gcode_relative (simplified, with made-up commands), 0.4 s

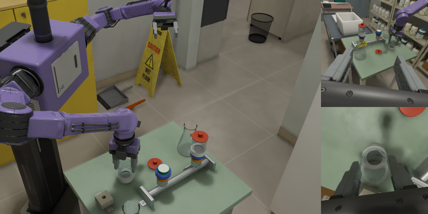R 442 -220 68, 0 -1 -100, 100 6 0, 52. L 434 299 335, 34 -91 -24, -94 -33 -5, 76. Base. Camera 744 -953 955, -19 76 -62, 96 28 4

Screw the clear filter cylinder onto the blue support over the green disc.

T1 G91 G1 X16.2 Y-2.1 Z79.1 A0.1 B0.0 C26.2 S46.5
T2 G91 G1 X16.0 Y-79.3 Z-35.1 A0.6 B0.8 C3.8 S76.0
